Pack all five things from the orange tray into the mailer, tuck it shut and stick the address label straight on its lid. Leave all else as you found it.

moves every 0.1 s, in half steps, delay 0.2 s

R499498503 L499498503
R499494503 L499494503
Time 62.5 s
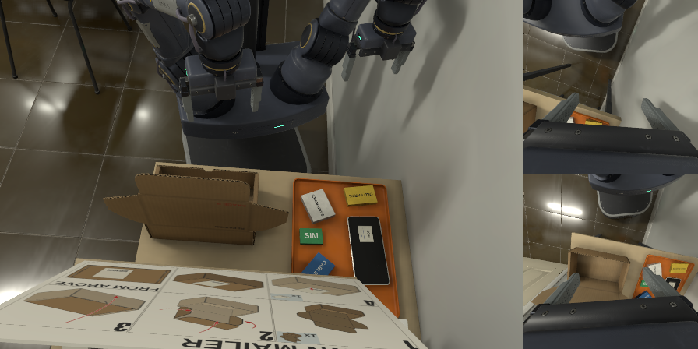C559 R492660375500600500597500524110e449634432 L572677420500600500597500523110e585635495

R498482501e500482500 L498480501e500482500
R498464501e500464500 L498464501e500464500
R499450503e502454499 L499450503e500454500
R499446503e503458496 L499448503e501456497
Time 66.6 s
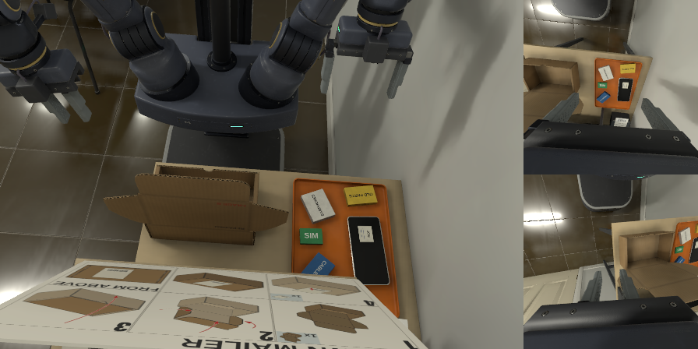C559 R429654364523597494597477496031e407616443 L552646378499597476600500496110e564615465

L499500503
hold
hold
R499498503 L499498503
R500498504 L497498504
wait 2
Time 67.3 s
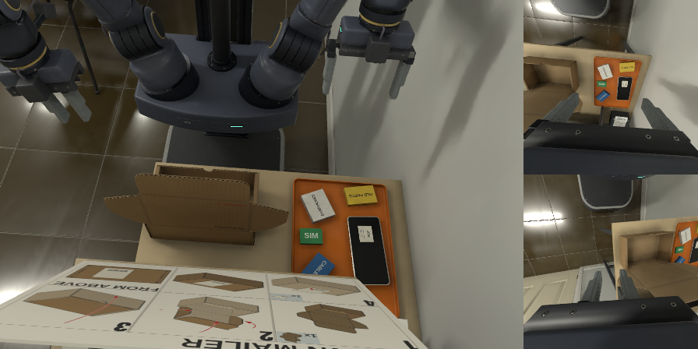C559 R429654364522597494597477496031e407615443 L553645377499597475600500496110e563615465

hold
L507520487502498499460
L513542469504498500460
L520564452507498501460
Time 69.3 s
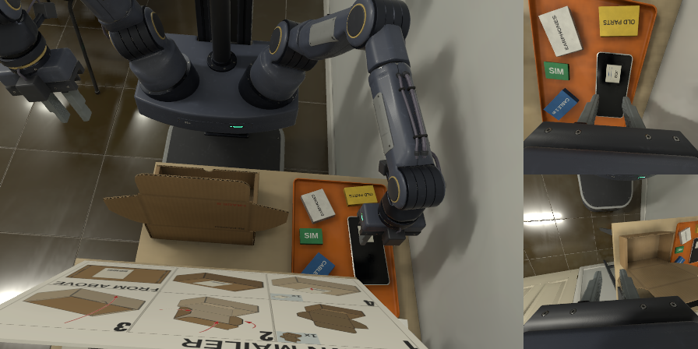C559 R429654364522597494597477496031e407615444 L571707331500600500600500502040e561632408

L499498503500500500500
hold
L499502503
L499520503
L500538504
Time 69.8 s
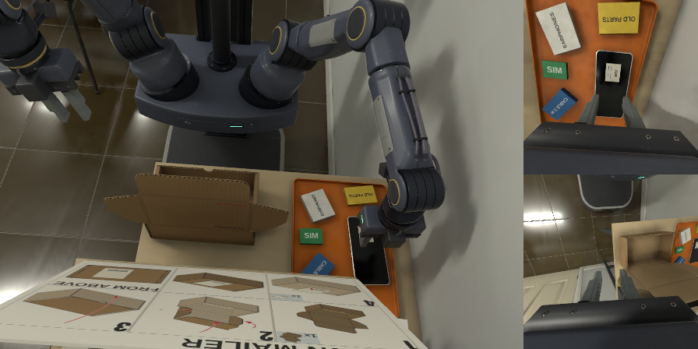C559 R429654365522597494597477496031e407615444 L571707330500600500600500502040e561632407

L501546506
L501540506
L498534505
L497524504
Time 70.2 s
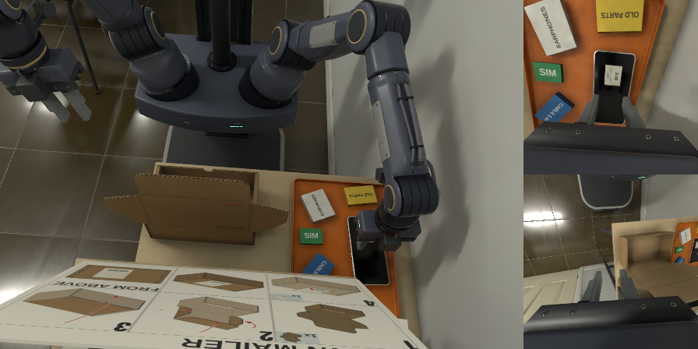C559 R429654364522597494597477496031e407615444 L571714331500600500600500502040e561633406

L492514502
L487502500
L480502501
L480498501500500500540
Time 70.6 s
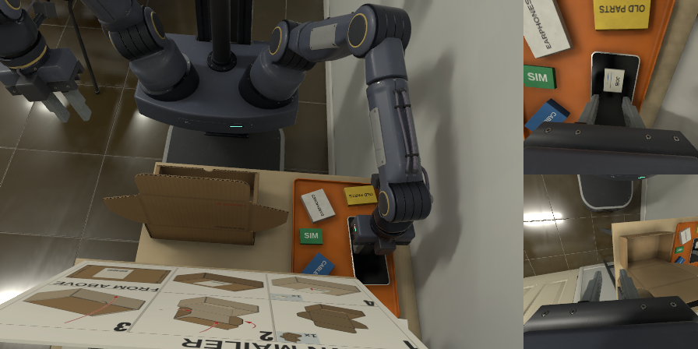C559 R429654365522597494597477496031e407615444 L571719331500600500600500502040e562634405

L487476502500502500540
L496450502500500500540
L503436501500500500540
L504444503500500500540
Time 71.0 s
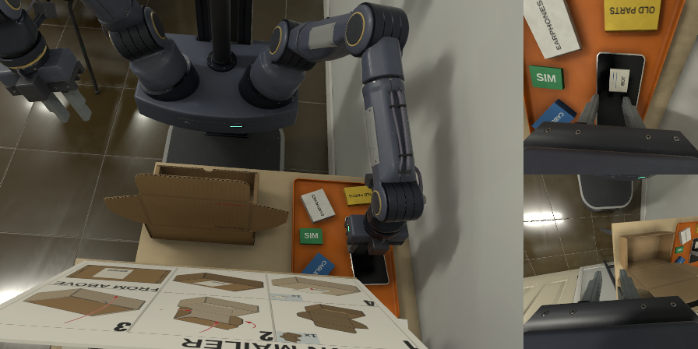C559 R429654364522597494597477496031e407615444 L568718331500600500600500502040e560634405

L504466503
hold
hold
hold
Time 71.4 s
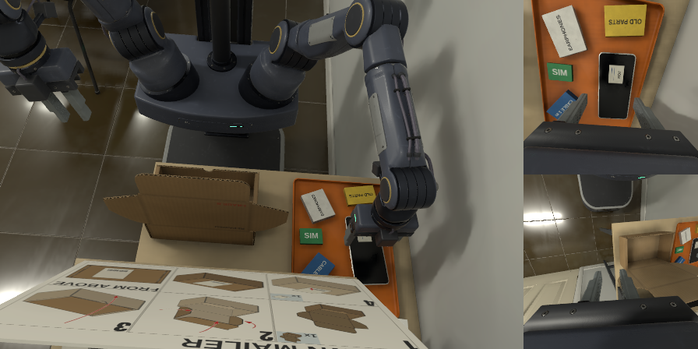C559 R429654365522597494597477496031e407615444 L568707331500600500600500502080e560631408

hold
hold
hold
hold
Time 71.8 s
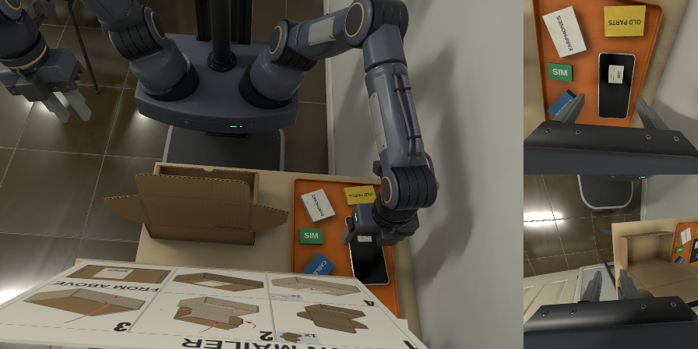C559 R429654364522597494597477496031e407615444 L568707331500600500600500502091e560631408

L502518508500498500497
L503536514
L505546518500496500500
L504544513
L502540508
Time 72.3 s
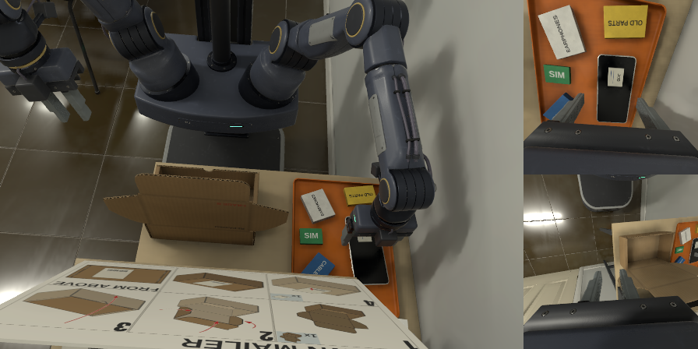C559 R429654364522597494597477496031e407615444 L569711333500600500600500503091e560631408

L500534504
L501518502
hold
hold
